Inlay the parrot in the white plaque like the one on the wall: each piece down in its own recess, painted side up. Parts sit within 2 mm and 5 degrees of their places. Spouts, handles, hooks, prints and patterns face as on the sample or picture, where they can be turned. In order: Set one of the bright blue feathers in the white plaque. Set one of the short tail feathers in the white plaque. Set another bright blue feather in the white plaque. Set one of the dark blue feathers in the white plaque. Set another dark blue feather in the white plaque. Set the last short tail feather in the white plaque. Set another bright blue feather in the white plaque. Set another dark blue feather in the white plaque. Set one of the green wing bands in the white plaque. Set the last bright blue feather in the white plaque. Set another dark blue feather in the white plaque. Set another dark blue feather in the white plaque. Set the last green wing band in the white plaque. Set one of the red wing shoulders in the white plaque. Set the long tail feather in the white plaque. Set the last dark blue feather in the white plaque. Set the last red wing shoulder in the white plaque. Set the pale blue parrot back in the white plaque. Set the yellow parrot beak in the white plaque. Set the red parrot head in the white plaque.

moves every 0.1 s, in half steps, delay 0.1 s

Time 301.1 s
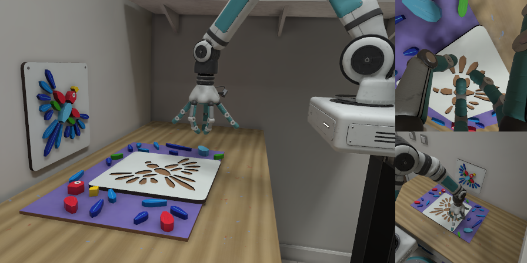C513 R510555496500600500482500402029t500477647i610465632m513518647r487518647l390465632e570418461

hold
hold
hold
hold
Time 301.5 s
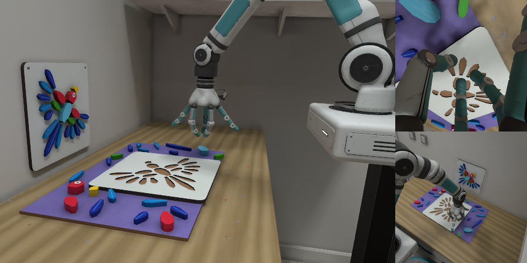C513 R510557496500600500482500402029t500477647i610465632m513518647r487518647l390465632e571421461

hold
R500500496500504500500
R499500488500512500500
R493500472500528500500
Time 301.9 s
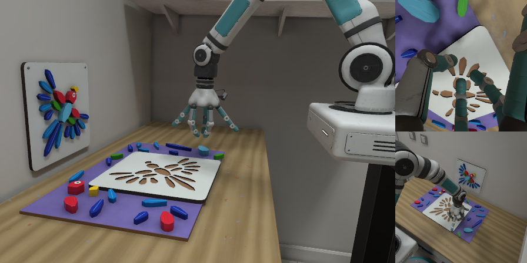C513 R510557495500600500479500402029t500477647i610465632m513518647r487518647l390465632e571421461

R486498454500546500500
R479500435500564500500
R475502425500574500500
R473506421499580502500
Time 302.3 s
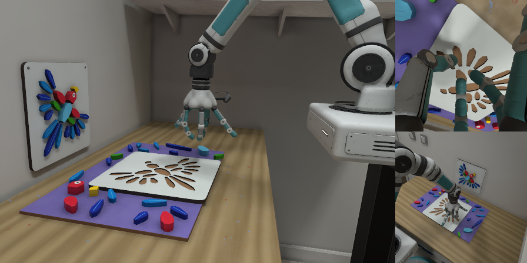C513 R506558484501600500444501417029t500477647i610465632m513518647r487518647l390465632e570420457

R473510419499584502500
R473514419500584500500
R472516419500584500500
R471518420499584502500
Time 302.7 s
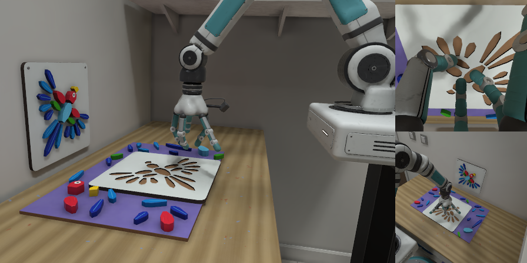C513 R499560466501600501406501466029t500477647i610465632m513518647r487518647l390465632e566421450

R473522419497584501500
R473524419497584501500
R473524419499584502500
R473522421499584502500
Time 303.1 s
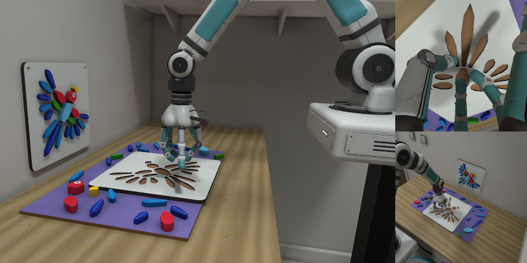C513 R492565448500600501404500528029t500477647i610465632m513518647r487518647l390465632e559425444

R473522421499582502500
R473524419499582502500
R473522419497584501500
R473520421497584501500
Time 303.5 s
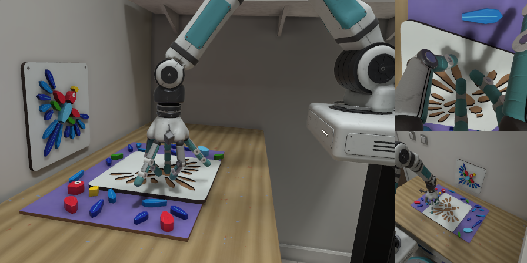C513 R486571430500600501439499579029t500477647i610465632m513518647r487518647l390465632e552429436

R475518429499576502500
R481516441499564502500
R489512462497542501500
R495506482498522499500
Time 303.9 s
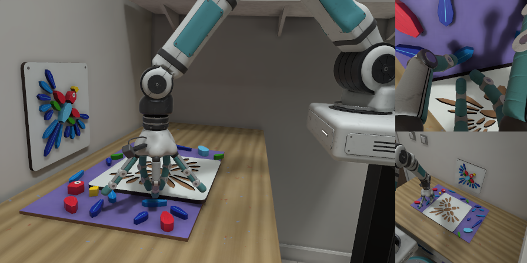C513 R480575416500600500487500599029t500477647i610465632m513518647r487518647l390465632e547435428

R499502493500510500500
hold
hold
hold
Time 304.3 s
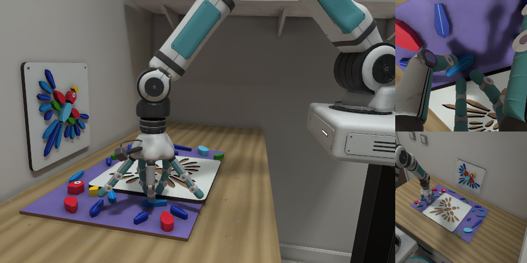C513 R480576414500600500494500600029t500477647i610465632m513518647r487518647l390465632e546436427

hold
R503500503
R500504504
R500510504
R501514503
R502516501
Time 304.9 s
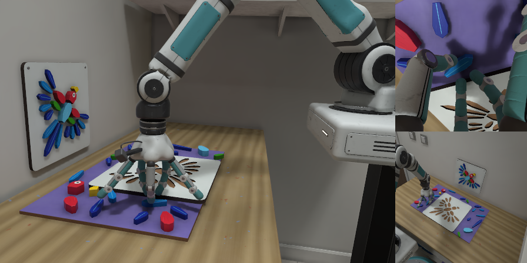C513 R480577414500600500493500600029t500477647i610465632m513518647r487518647l390465632e545437427

R502514501
R502510501
R502506501
hold
